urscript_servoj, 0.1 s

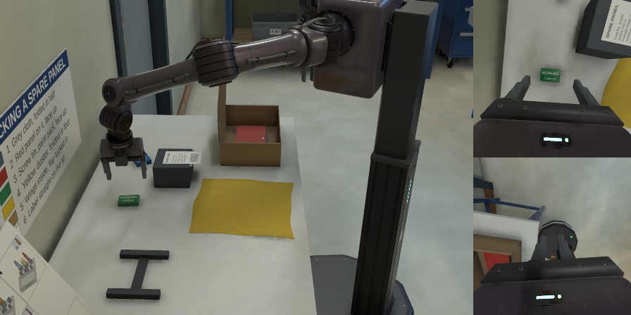R joints 119 89 -130 134 -81 -8 5, 302 -330 953, 0 0 -100, -77 -64 0, 22. L joints 95 63 -121 66 -56 25 -139, 533 473 902, 13 -22 -97, -85 -53 0, 88. Torso joints 782. Base. Camera -362 1503 1714, 41 -77 -50, -89 -47 0
servoj([2.0708, 1.5494, -2.2703, 2.3435, -1.4201, -0.1331, 0.0825]) # right
rq_move(203) # right
servoj([1.6576, 1.0919, -2.1183, 1.1492, -0.9765, 0.4327, -2.4341]) # left
rq_move(51) # left
set_torso([0.782])
set_base([0.000, 0.000, 0.0000])

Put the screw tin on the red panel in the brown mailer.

servoj([2.0704, 1.5503, -2.2709, 2.3434, -1.4197, -0.1339, 0.0817]) # right
servoj([1.5793, 1.0464, -2.1534, 1.0954, -0.8632, 0.4567, -2.4021]) # left
set_base([0.000, 0.000, 0.0002])
